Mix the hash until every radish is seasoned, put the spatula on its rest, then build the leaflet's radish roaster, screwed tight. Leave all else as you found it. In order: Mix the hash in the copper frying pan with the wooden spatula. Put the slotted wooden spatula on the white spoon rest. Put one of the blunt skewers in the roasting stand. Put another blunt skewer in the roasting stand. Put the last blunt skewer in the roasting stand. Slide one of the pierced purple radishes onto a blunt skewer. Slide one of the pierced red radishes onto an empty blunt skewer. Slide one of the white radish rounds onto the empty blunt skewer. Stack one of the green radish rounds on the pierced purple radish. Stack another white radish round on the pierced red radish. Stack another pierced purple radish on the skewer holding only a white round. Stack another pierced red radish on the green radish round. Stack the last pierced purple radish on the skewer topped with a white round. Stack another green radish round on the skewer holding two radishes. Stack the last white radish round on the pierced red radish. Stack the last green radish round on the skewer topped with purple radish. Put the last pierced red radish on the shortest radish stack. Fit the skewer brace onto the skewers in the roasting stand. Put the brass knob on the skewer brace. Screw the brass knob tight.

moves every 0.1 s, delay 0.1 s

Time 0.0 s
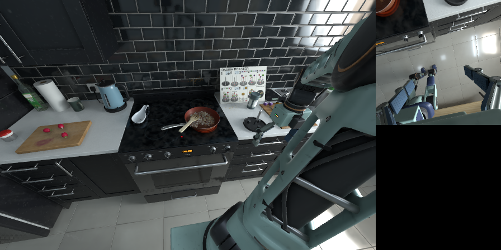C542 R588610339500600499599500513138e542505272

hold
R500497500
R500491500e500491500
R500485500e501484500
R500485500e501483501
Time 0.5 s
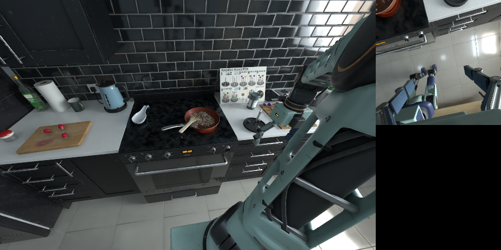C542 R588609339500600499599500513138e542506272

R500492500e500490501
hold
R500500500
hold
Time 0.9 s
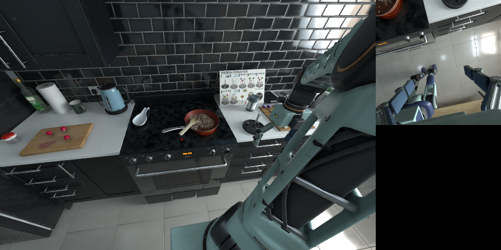C542 R588610339500600499599500513138e542505273

hold
hold
B502498500
B506493500
B513486499
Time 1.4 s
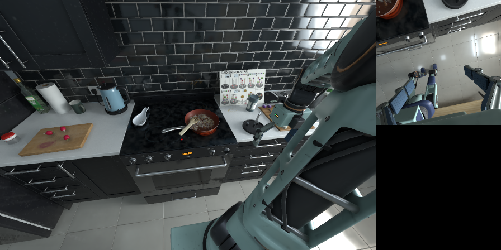C542 R588610339500600499599500513138e542505273

B519480498
B524474498
B528470498
B530467498
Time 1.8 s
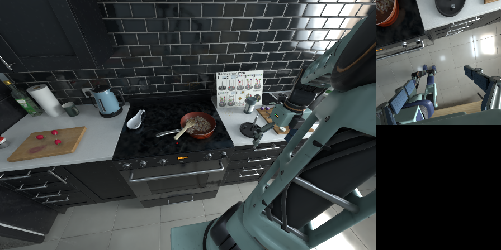C542 R588610339500600499599500513138e541505271

B531466498
B530467498
B529468498
B526472498
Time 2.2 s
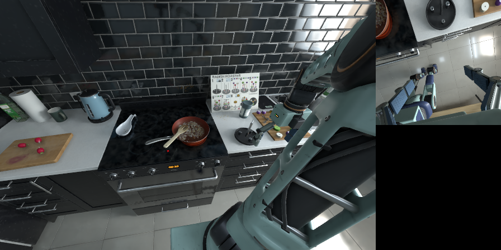C542 R588610339500600499599500513138e540505271

B522476499
B516482499
B510489499
hold
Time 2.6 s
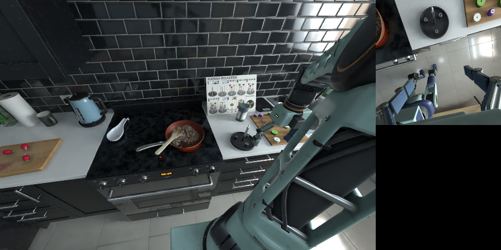C542 R588610339500600499599500513138e541505272

hold
hold
hold
hold
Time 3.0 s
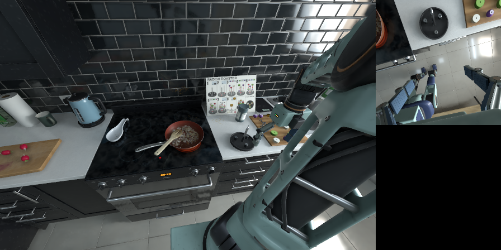C542 R588610339500600499599500513138e542505273

R490502510501501500460
R479503521502503500460
R467505533504504500460
R460507540505505500460
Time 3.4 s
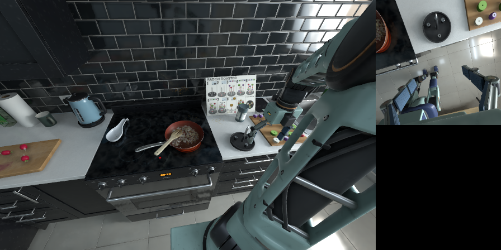C542 R582611345500600501599500510124e542505274

R454508543505505500460
R453507542505506500460
R451507540506506501460
R449508535507506501471
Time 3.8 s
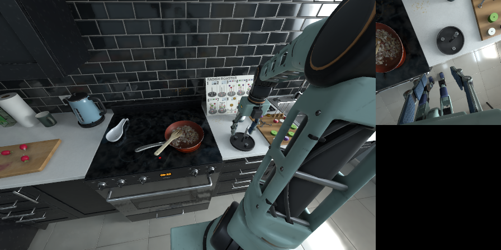C542 R562614363501600508600499501067e541506280

R446507529507506501500
R442507523506506500500
R440507517506506500500
R438507512507506501500
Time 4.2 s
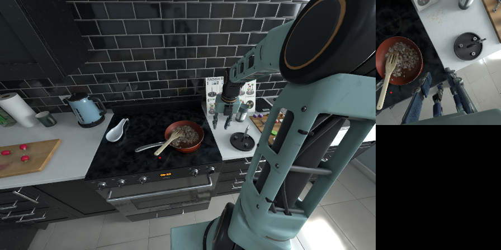C542 R538617376503599517600499492046e538507285

R438506507507507501500
R437506502507507501500
R438506496507507500500
R438506490507508501500
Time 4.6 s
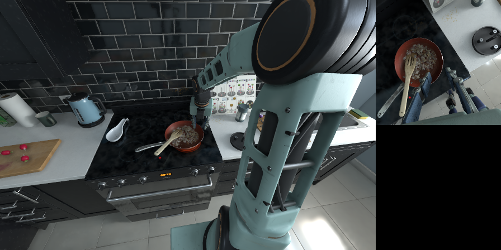C542 R511620378505596526598500482046e530507287

R440506484507508501500
R442506479507508501500
R444506474507508501500e481500496
R447506469507508501500e481501497
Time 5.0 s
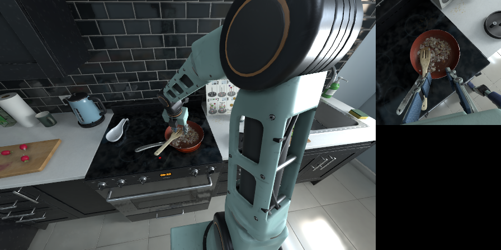C542 R485623371509593536596502471046e521507286

R449506465507508501500e479501496
R452506463507509500500e477503498
R461513470507508500500
R471521481506506501500
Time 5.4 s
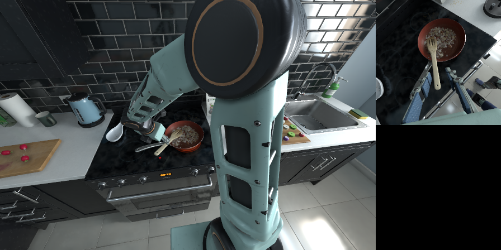C542 R463625357514588545592506460046e511508286

R485523494503504501500
R496519503
R501510505
hold
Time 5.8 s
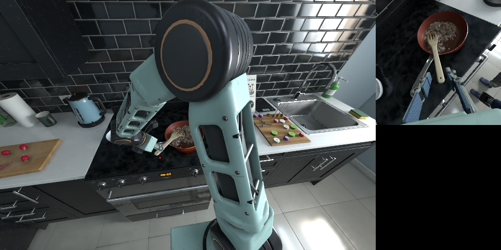C542 R458634355516586548589508456046e503512290

hold
hold
hold
R501511505
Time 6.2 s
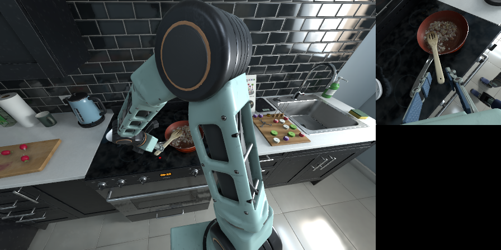C542 R458634355515586548589509456046e502512291

R503521510
R504526513500501500500
R504524513
R503520511501500501500
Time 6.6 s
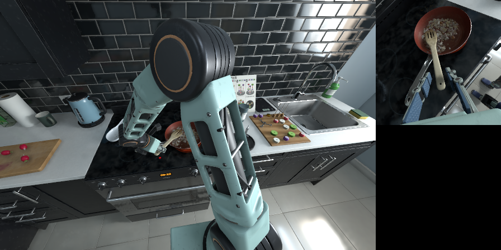C542 R460643359516586548589508455046e499515296

R502515509
R501508504
hold
hold
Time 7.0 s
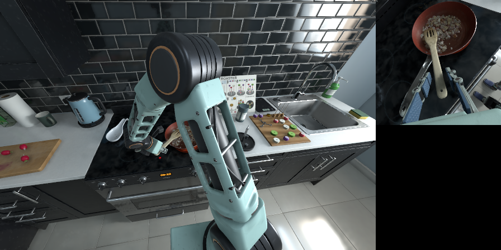C542 R460648362515586549589509456046e496518300

R500500500500500500460
R500501500500500500460
R500500500500500500460
R500500500500500500462
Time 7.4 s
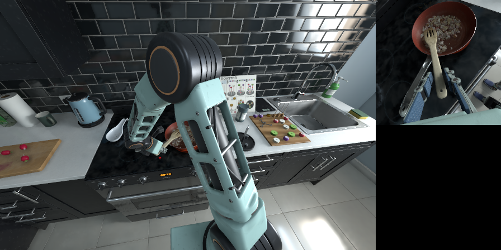C542 R460649362515586549589509456032e496518300

hold
R500500500
hold
hold
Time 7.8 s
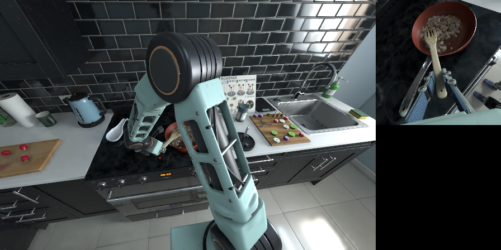C542 R460648362515586549589509456023e496518300

hold
hold
hold
R502489503495500501500
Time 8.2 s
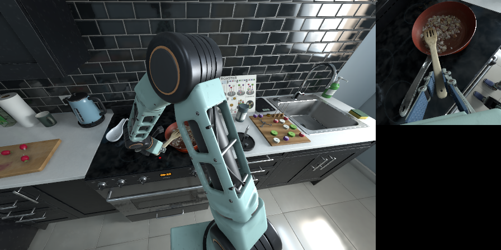C542 R460648362515586549589509456023e496518300

R504477507490499503500
R508465514484499506500
R510458519481498507500e546494510
R511455524479498507500
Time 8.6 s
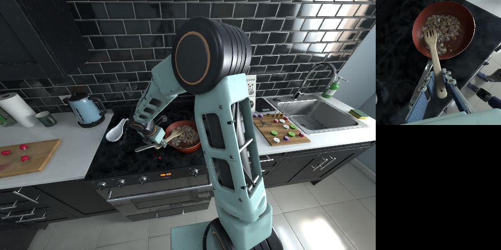C542 R463637366510594533589507455023e506515301

R512458527478498507500
R511461530478498508500
R512464532479498508500
R513470531482498507500
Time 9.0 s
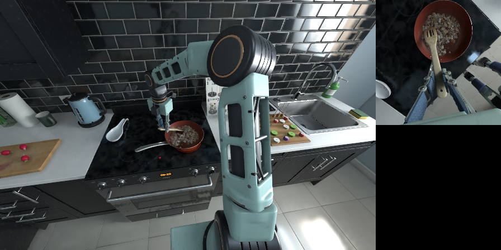C542 R468620378498600502590502456023e521519310

R512476528484498506500
R509484521488499504500
R506490515492499502500
R503495508496499501500
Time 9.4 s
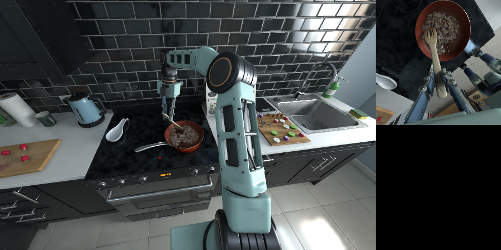C542 R472611388490597480590500457023e524532325

hold
hold
hold
hold
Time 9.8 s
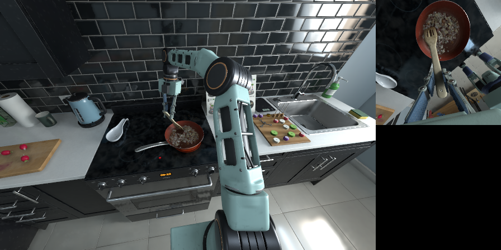C542 R473610390490597478591500458023e523535328

hold
R500501500
hold
R500502500
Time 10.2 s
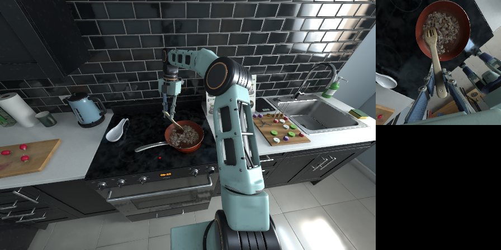C542 R473610390490597478591500458023e523535328

hold
R501502500
hold
R500502500
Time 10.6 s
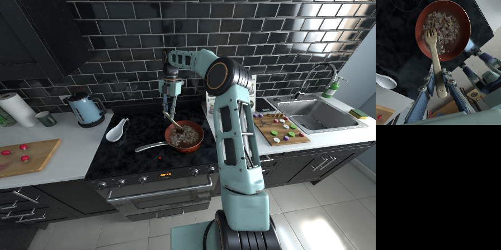C542 R473611390490597478591500458023e523536328

hold
R500500500
hold
hold
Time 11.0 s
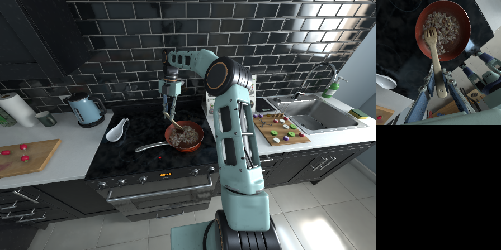C542 R473611390490597478591500458023e523535328

hold
hold
hold
R514500500501488500500
R527499499501476500500
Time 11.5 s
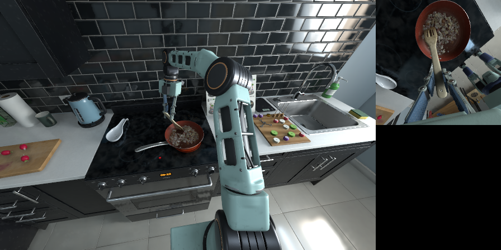C542 R473611390490597478592500460023e523535328

R522498494500472500500
R507497488498474499500
R491496482496483499500
R483494479494494499500
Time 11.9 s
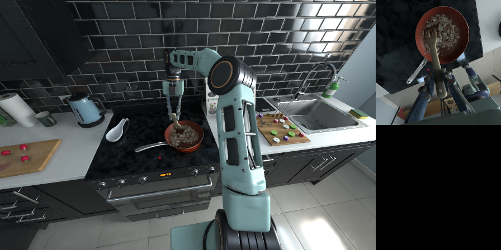C542 R480610386499597474600500497023e525535328

R483493477493500500500
R488493476492502500500
R495493475491503501500
R501493476491504501500
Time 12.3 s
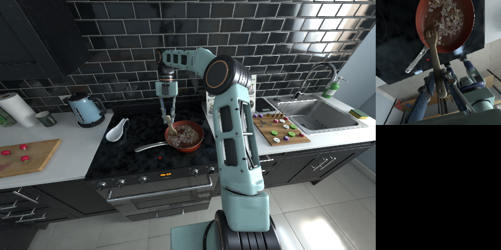C542 R474607376500594465600500498023e522534327

R507493478491506501500
R513494480492508501500e517494495
R521495483492508501500e521494494
R528496486493506500500e520493493
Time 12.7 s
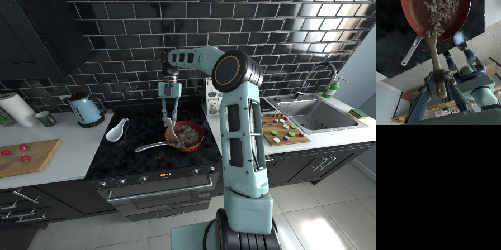C542 R478604367494589454599500488023e527531325

R535497492495500500500e519495495
R541498498497494500500
R545500504499485500500
R547501507500477499500
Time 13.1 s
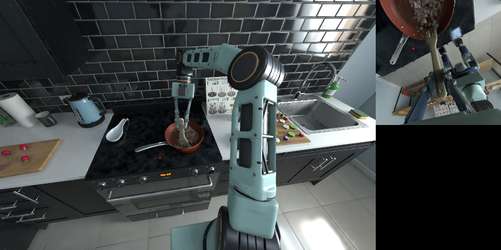C542 R494603364495586449600501491023e535529322

R541501509501471499500
R534501510502468499500
R525501513503469499500
R516502516503472500500
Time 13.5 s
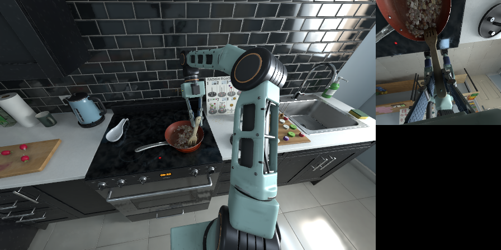C542 R510604368516587453594501533023e538530322

R504503520505480502500e498504504
R493505522506488503500e498506505
R488505523507492504500e496506506
R486506524507494504500
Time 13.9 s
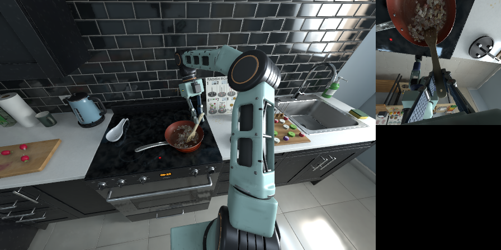C542 R511605376524590464582500557023e536531324

R487506523507496505500
R487507523506498505500
R486507523506499505500
R489508523507501504500
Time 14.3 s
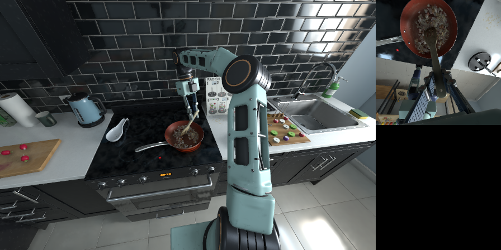C542 R505608386520594473579501561023e534535327

R498507519507507504500
R507506513505513504500
R512503503503518502500
R513499494500521500500
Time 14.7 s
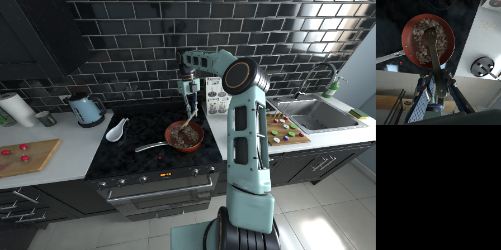C542 R506611393512597479587500550023e535537329

R513496488498519499500
R515495487496515499500e512496495
R519494484494508498500
R521493482493502498500
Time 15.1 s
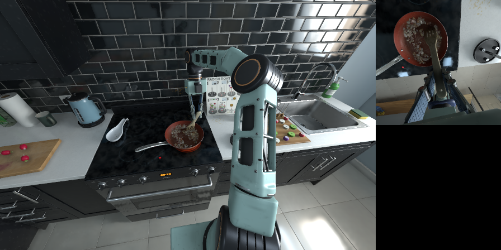C542 R512609388507596474596500527023e540534326

R518493479492499498500
R512493478492497497500
R506493477492495497500
R500494476491494497500
